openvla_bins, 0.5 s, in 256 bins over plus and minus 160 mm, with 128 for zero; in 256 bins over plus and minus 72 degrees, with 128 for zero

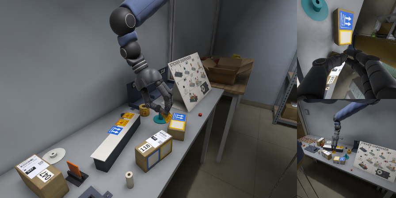R 63 42 591, 50 85 16, 79 -37 -49, 0, tips 0 -10 176, 15 8 177, -15 5 178. Base. Camera 458, -3 -89 -45

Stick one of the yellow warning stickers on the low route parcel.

169 147 159 131 125 120 0 128 128 128 128 128 128 128 128 128 128 128 128
